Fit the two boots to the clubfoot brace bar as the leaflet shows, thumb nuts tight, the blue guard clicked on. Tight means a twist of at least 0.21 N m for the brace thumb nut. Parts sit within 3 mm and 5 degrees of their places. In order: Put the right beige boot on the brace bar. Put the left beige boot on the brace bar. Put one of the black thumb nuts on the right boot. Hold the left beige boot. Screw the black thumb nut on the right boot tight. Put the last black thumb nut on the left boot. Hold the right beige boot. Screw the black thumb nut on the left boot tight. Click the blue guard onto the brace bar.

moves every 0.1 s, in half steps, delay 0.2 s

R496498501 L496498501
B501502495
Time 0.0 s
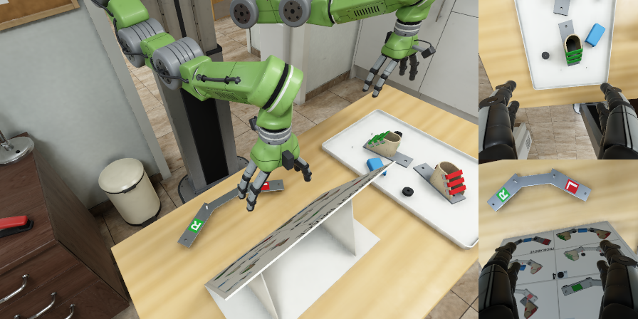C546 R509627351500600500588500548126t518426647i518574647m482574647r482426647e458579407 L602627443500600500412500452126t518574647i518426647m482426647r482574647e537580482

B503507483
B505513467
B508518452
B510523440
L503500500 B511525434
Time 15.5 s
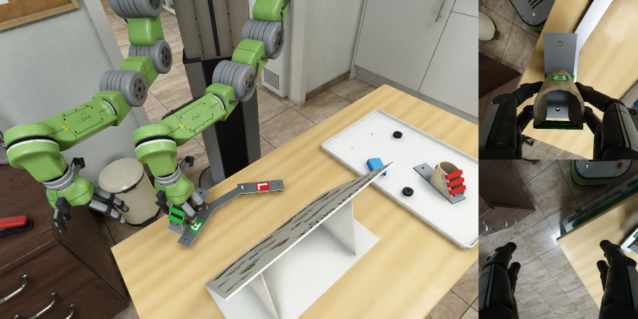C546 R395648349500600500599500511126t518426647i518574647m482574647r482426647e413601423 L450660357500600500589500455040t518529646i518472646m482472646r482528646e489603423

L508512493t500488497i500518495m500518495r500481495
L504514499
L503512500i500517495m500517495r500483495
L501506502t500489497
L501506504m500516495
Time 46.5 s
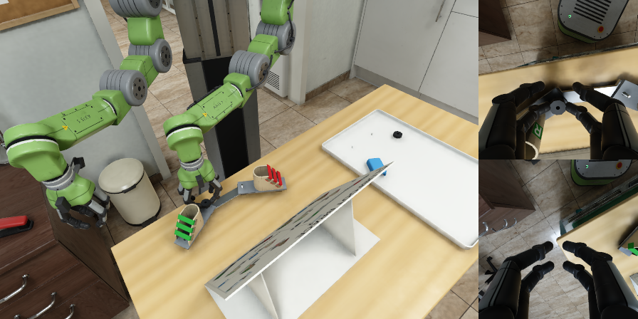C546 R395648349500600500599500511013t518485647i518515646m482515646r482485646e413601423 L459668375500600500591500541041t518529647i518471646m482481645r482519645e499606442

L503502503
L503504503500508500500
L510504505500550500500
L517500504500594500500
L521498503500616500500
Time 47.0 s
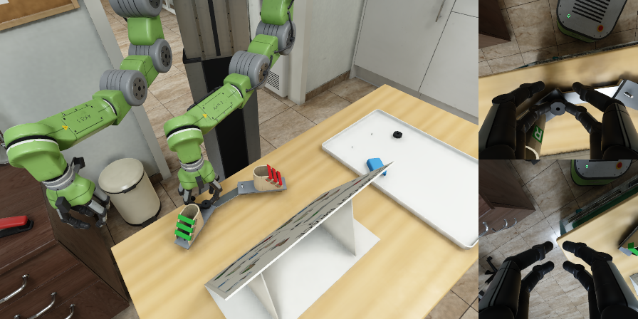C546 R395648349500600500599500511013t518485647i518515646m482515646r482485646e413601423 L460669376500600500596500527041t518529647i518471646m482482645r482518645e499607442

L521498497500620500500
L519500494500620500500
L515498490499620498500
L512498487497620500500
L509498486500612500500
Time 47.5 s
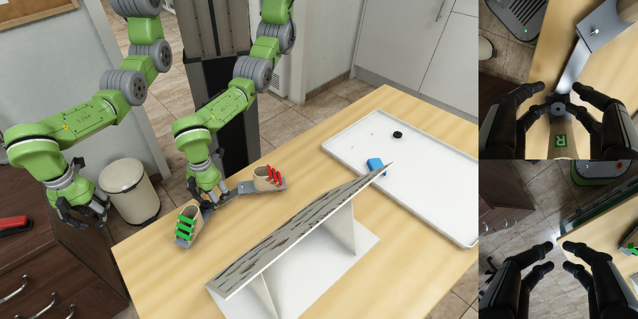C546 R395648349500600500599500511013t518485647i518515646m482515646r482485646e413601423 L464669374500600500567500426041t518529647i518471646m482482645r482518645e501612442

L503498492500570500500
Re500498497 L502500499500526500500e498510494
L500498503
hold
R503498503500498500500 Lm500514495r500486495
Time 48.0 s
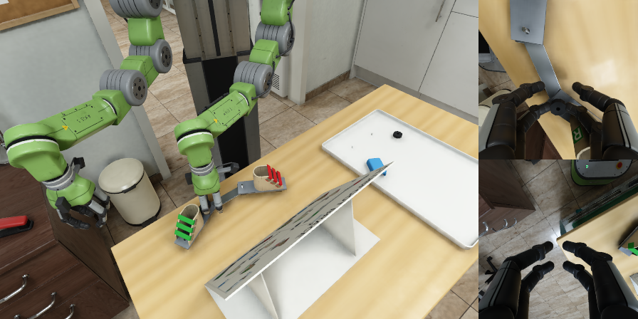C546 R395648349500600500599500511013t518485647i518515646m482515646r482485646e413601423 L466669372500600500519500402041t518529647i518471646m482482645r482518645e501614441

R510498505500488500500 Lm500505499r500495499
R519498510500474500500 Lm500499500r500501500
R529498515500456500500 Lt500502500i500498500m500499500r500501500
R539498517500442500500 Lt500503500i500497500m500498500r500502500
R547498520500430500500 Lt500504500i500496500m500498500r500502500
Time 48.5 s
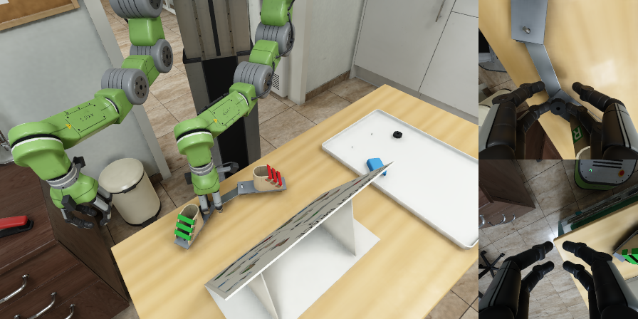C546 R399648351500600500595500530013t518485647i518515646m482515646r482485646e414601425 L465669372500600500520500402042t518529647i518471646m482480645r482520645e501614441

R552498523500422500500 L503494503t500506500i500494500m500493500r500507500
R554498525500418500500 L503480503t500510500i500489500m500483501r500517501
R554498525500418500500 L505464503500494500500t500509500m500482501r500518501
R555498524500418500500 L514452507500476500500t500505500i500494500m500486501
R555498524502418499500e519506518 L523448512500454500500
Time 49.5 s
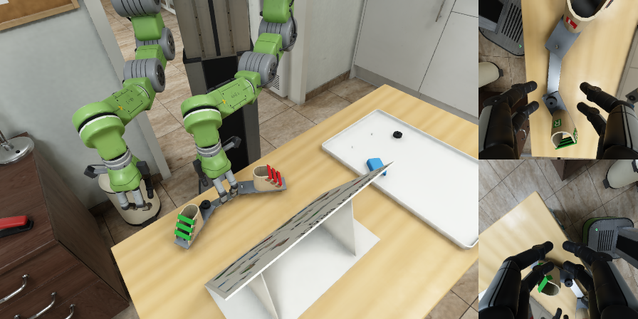C546 R427648362500600500477500597013t518485647i518515646m482515646r482485646e425602438 L474656376500600499573499432066t518541647i518459646m482460646r482540646e506608445

R554500525502418499500e513514512 L540492518502418499500
R554496522502416499500 L540492518500418500500
R554498525500416500500e513508512 L540492518500418500500
R554498525499418498500e513508512 L540492518500418500500e509494511
R554500525500418500500e514506509 L540490518502418499500e508502506
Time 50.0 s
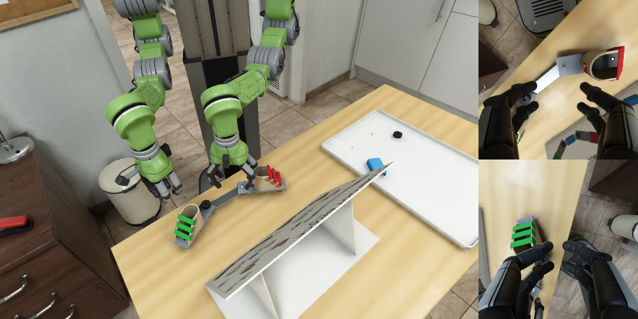C546 R441647368500600500415500553013t518485647i518515646m482515646r482485646e429604442 L485654380500600499600500502066t518541647i518459646m482460646r482540646e511606452

R554498522500418500500e514506507 L540492518500418500500
R551500522502420499500e512504505 L540492518500418500500e516502521
R544498520502428499500e511498506 L540490518501418502500e514506517
R537498518500440500500e508496506 L540492518501418502500e513508515
R527500513500456500500e507494505 L539492517500418500500e513508515
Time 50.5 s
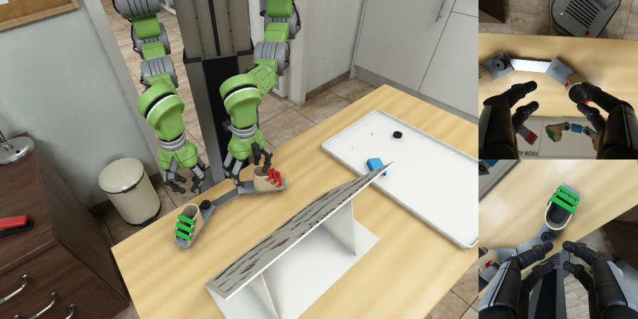C546 R455648373500600500402500482013t518485647i518515647m482515646r482485646e432605444 L496652384500600499570501571066t518541647i518459646m482460646r482540646e515608457

R519500510500472500500 L537492518502420499500e510504515
R508498506500486497500 L533494516502428499500e509502513
L529494512500440500500e508504509
R498500501500500500500 L519494510500456500500e505504506
L514496507502472499500e503502503
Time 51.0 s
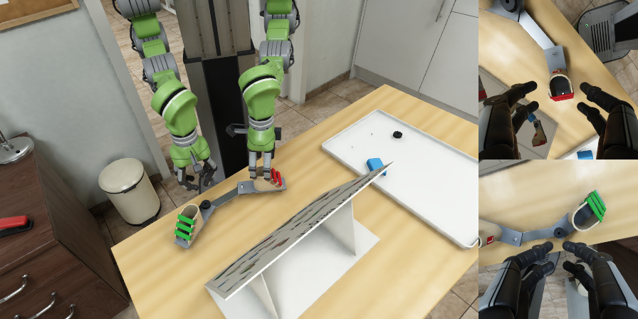C546 R459647375501600500409500458013t518485647i518515647m482515646r482485646e433604446 L505650388500600499509501600066t518541647i518459646m482460646r482540646e518609462

L507498505502486499500e500500500
Le500500500
hold
hold
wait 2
L498498501
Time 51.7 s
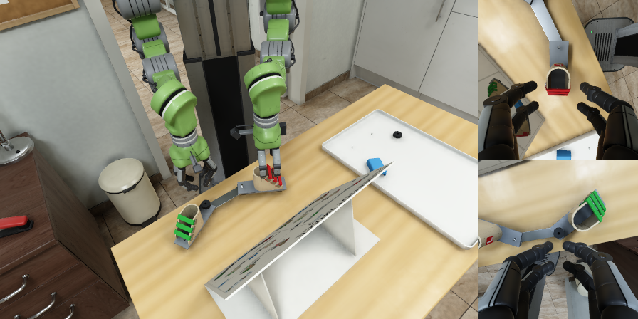C546 R459648375500600500409500459013t518485647i518515647m482515646r482485646e433604445 L507649389500600500495500600066t518541647i518459646m482460646r482540646e519609462

R498500501
L498500501
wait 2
R500514503 L498512501
R498530501 L498530501
R498540501 L497548503
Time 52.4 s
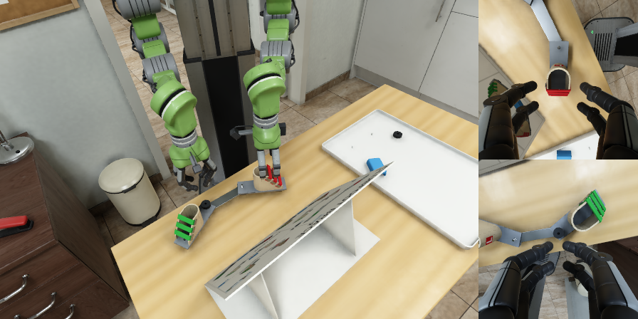C546 R459648375500600500409500459013t518485647i518515647m482515646r482485646e433605446 L507650389500600500495500600066t518541647i518459646m482460646r482540646e519610462

R498544501 L498558501
R498540501 L500558503498498501500
R500528500 L500548503
R501518502 L500538503
R500512503 L500528503
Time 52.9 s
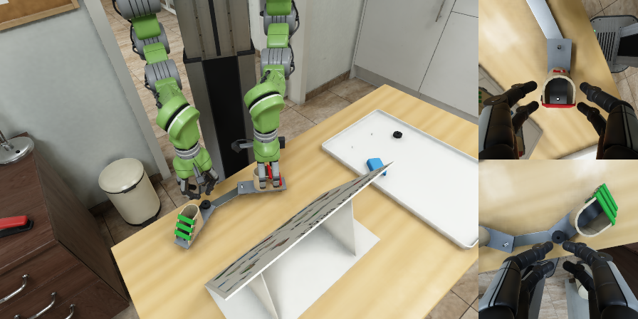C546 R459659375500600500409500459013t518485647i518515647m482515646r482485646e433611446 L506664389500600500494500600066t518541647i518459646m482460646r482540646e519617464

R500506503 L500518503
L500512500
hold
L500500503
hold
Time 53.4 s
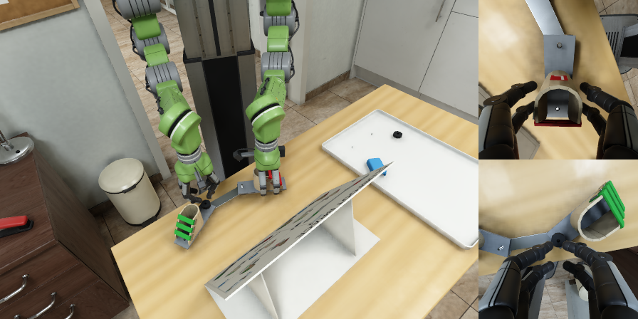C546 R459661375500600500409500459013t518485647i518515647m482515646r482485646e433612447 L506670389500600500494500600066t518541647i518459646m482460646r482540646e519620464

hold
L500500500t500497500i500503500m500503500r500497500
Lt500492500i500508500m500508500r500492500
Lt500488500i500512500m500512500r500488500
L500500503t500488500i500512500m500512500r500488500
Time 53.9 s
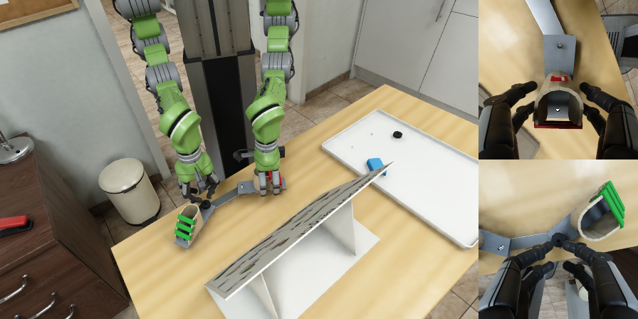C546 R459661375500600500409500459013t518485647i518515647m482515646r482485646e433612447 L506670389500600500494500600061t518538647i518461646m482462646r482538646e519620464

Lt500499500i500502500m500502500r500499500
Lt500488497i500517496m500517496r500483496
Lt500474490i500536485m500537485r500464485
Lt500462482i500550472m500551471r500449471
L498504501i500549472
L498506501r500451472
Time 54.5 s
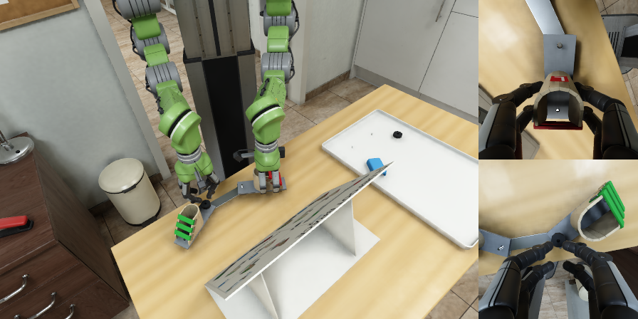C546 R459661375500600500409500459013t518485647i518515647m482515646r482485646e433612447 L506670389500600500494500600040t518528646i518472646m482472646r482528646e519620464

L500506503
hold
hold
R498512501
R497524503500498500500
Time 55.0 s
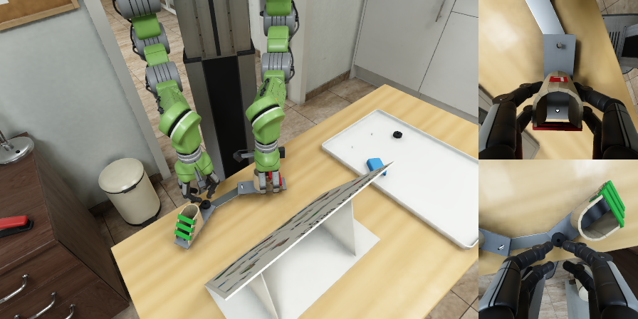C546 R459661375500600500409500459013t518485647i518515647m482515646r482485646e433612446 L506671389500600499494501600039t518527646i518472645m482472646r482527645e519620464

R498526501
R501520502500508500500
R508512503500550500500
R515506505500594500500
R517506504500616500500
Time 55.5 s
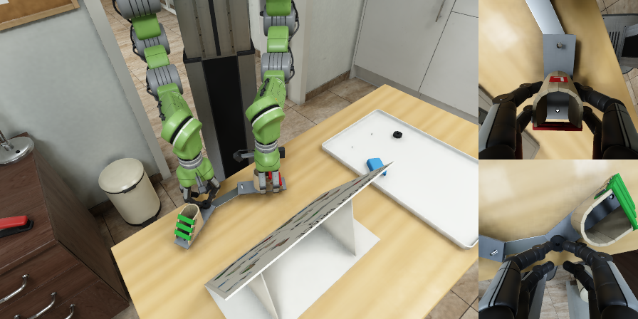C546 R459666375500600500404500472013t518485646i518515646m482515646r482485646e433615447 L506671389500600499494501600039t518527645i518472645m482472646r482527645e519620464

R518506500502622499500
R517506496502622499500
R515504493502622499500
R512504489502622499500i500501501
R509500489503604500500
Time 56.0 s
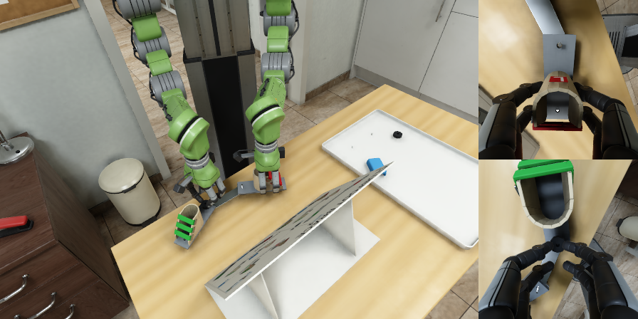C546 R464666374500600499432501573013t518485646i518515646m482515646r482485646e435620444 L506671389500600499494501600039t518527645i518472645m482472646r482527645e519620464

R503490500503522500500
R494482511500432500500
R489484515499388498500i500499500
R486494515500380500500
R484500512500380500500
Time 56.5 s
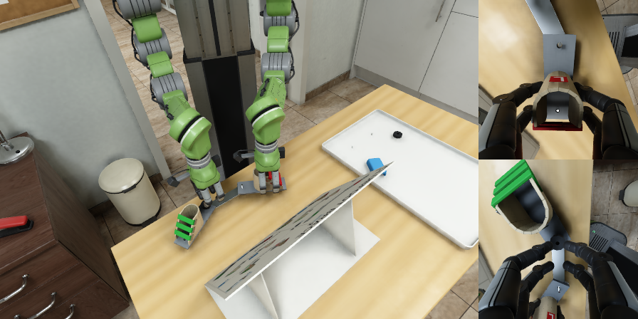C546 R464664374500600500429500570015t518485647i518516647m482515646r482485646e435618444 L506671389500600499494501600039t518527645i518472645m482472646r482527645e519620464

R482502507500380500500
R482504500500380500500
R485506498500390500500
R490510498500430500500
R496516501500482500500
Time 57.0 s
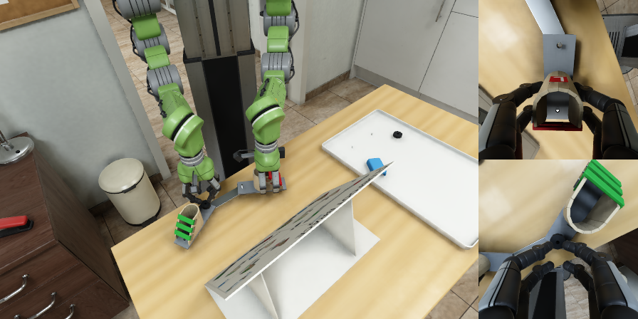C546 R459665375500600500405500469014t518485647i518515647m482515646r482485646e433614447 L506671389500600499494501600039t518527645i518472645m482472646r482527645e519620464

R505512503500546500500
R515506505500596500500
R518506503500616500500
R520506499500622500500i500501500
R517506496502624499500
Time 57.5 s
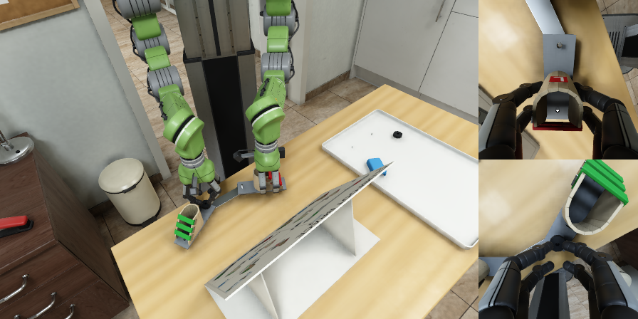C546 R461666375500600499401500514013t518485646i518514646m482515646r482485646e433617446 L506671389500600499494501600039t518527645i518472645m482472646r482527645e519620464

R515506493502622499500
R514504488503622500500i500501501
R508500488503606500500
R502492499500522500500
R494482511500434500500
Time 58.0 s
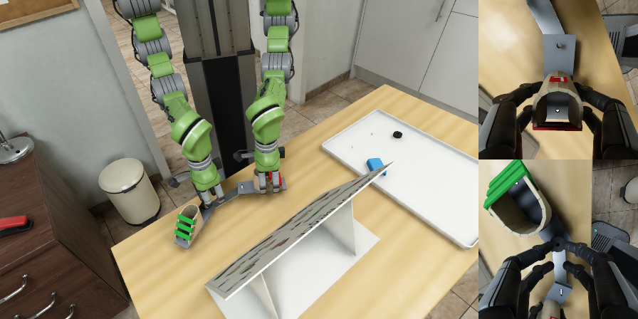C546 R465666373500600500465500594014t518486646i518515646m482515646r482485646e436620442 L506671389500600499494501600039t518527645i518472645m482472646r482527645e519620464

R490484516500390500500i500499500
R486494515500382500500
R484500512500380500500
R482502507500380500500
R482504500500380500500
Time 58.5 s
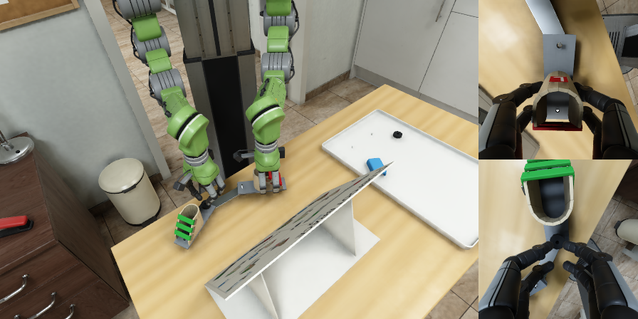C546 R462664376500600500405500533014t518485647i518515647m482515646r482485646e434616446 L506671389500600499494501600039t518527645i518472645m482472646r482527645e519620464

R482506497500388500500
R490510498500430500500
R498516501500482500500
R508512503500546500500
R515506505500594500500
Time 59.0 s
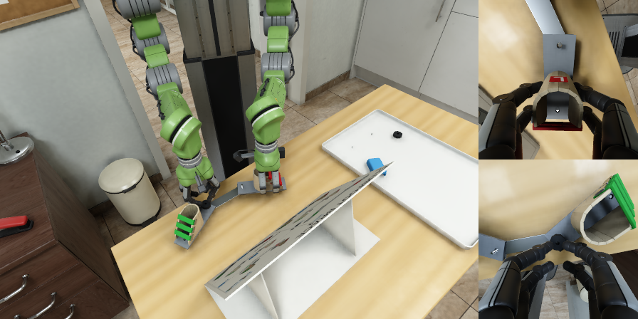C546 R459666375500600500408500460014t518485647i518515647m482515646r482485646e433614447 L506671389500600499494501600039t518527645i518472645m482472646r482527645e519620464

R518506503501618502500
R518506500503622500500
R517506496502622499500
R515506493500622500500
R514504488500624500500
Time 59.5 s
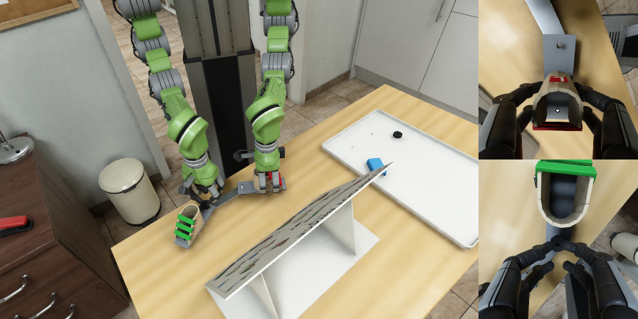C546 R463666375500600500417500555013t518486646i518515646m482515646r482485646e434618445 L506671389500600499494501600039t518527645i518472645m482472646r482527645e519620464

R508500488502608499500
R502492499502522499500
R495484510500434500500t500499500
R490484516500390500500
R486492515500380500500
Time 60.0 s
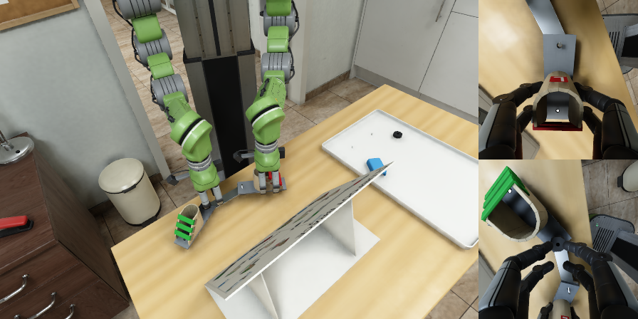C546 R464665373500600500446500584014t518485647i518515647m482515646r482485646e436619443 L506671389500600499495500600039t518527646i518472645m482472646r482527645e519620464

R484500512500380500500
R482502507500380500500
R481504503500380500500
R483506499500388500500
R490512498500430500500e496484501 Le500504500
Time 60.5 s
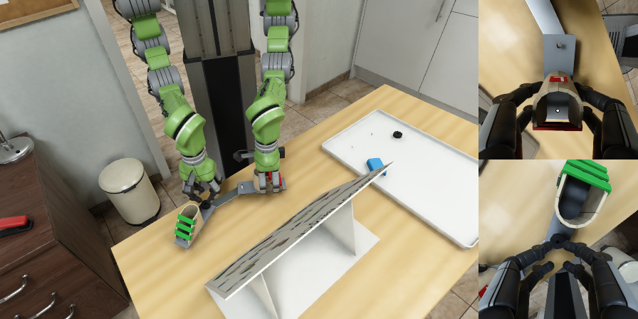C546 R460664376500600500401500488014t518484646i518515647m482515646r482485646e433614447 L506671389500600499494501600039t518527645i518472645m482472646r482527645e519620464

R497516500500482500500
R507512502500546500500
R515506505500596500500t500501500
R518506503500618500500
R518506500502622499500
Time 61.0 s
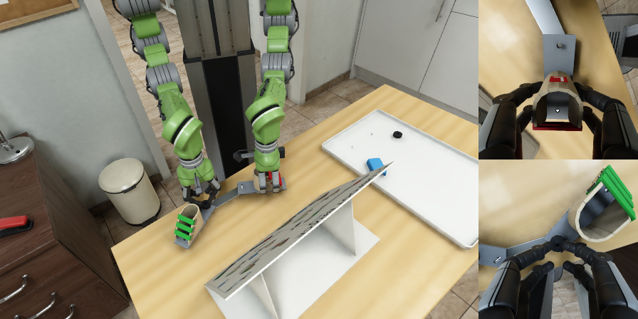C546 R460666375500600499400500492014t518485646i518514646m482515646r482485646e433614447 L506671389500600499494501600039t518527645i518472645m482472646r482527645e519620464

R519506497502622499500
R516506494503622500500
R512504489502622499500
R511502488502614499500
R506502492502574499500i500501501
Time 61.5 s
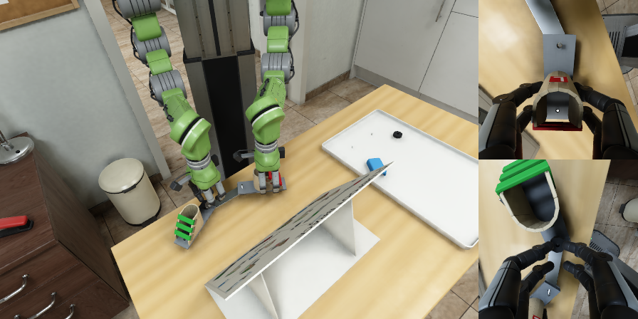C546 R464666373500600499449500586013t518486646i518515646m482515646r482485646e435619443 L506671389500600499494501600039t518527645i518472645m482472646r482527645e519620464

Rt500499501
hold
hold
R498492510500452500500t501499500
R493484517500402500500
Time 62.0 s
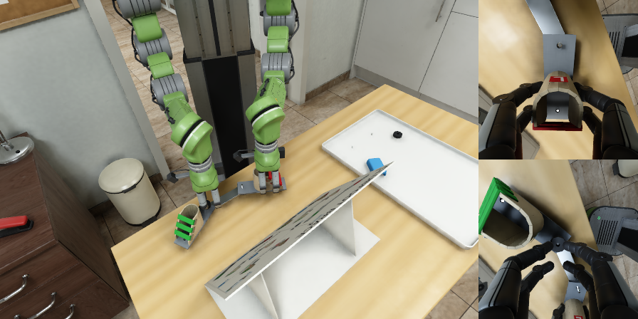C546 R465666372500600500479500598013t518485647i518515647m482515646r482485646e436619441 L506671389500600499494501600039t518527645i518472645m482472646r482527645e519620464

R489488518500382500500
R486496515500380500500i500499499
R485500510500380500500t499500500
R483502504500380500500
R480504501500380500500
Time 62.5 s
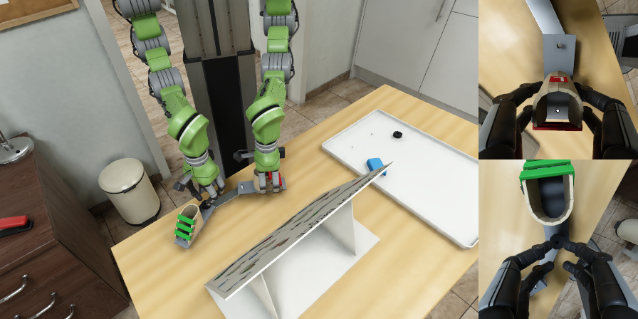C546 R462664376500600500405500533014t519484647i518515647m482515646r482485646e434615446 L506671389500600499495501600039t518527645i518472645m482472646r482527645e519620464

R483506499500388500500
R490512498500430500500
R497516500500482500500
R505512503500546500500
R515508505500596500500t500501500i500501501
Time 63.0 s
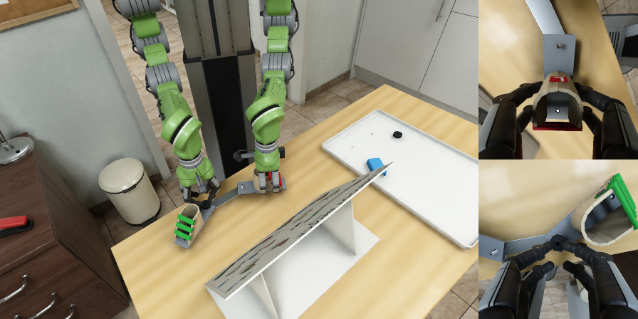C546 R459666375500600500408500460014t518484647i518514646m482515646r482485646e433613447 L506671389500600499494501600039t518527645i518472645m482472646r482527645e519620464

R518508503503618500500
R518508500503622500500t501501500
R517508496502622499500i500501502
R515508493500624500500
R511506488502624499500
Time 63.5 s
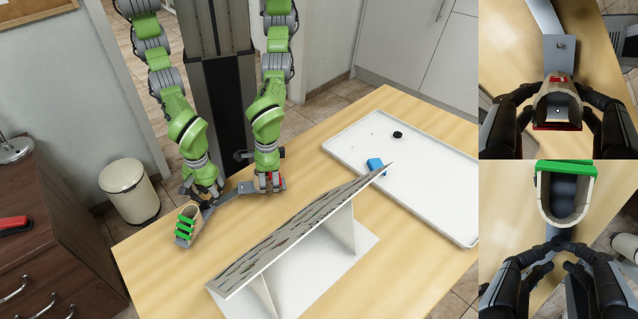C546 R463666375500600499417501556014t518485647i518515646m482515646r482485646e434617445 L506671389500600499494501600039t518527645i518472645m482472646r482527645e519620464

R508504488502606499500 Lt500466484m500550471
R502494499502522499500
R495486512502434499500
R490486516500390500500 L500506503
R486494515500380500500i500500499
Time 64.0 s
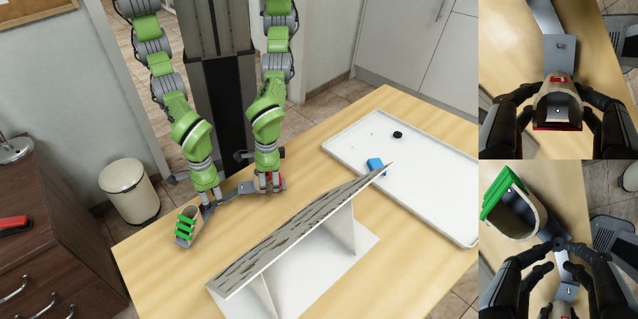C546 R464665374500600500446500584014t519485647i518516647m482515646r482485646e435618443 L506671389500600499495501600039t518527646i518472645m482472646r482527645e519620464

R485500510500380500500i500499499
R483502504500380500500
R480504501500380500500
R483506499500388500500
R490512498500430500500
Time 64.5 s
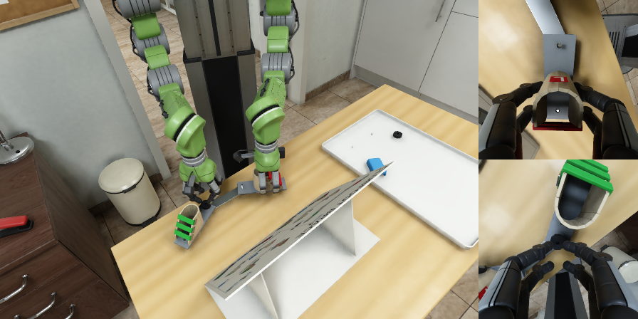C546 R460665376500600500401500488013t519485647i518515647m482515646r482485646e433613447 L506671389500600499495501600039t518527646i518472645m482472646r482527645e519620464

R497514500500482500500
R507510505500546500500
R515510505500596500500e504514499
R518508503501618502500t500499500e506512495
R517508498503622500500
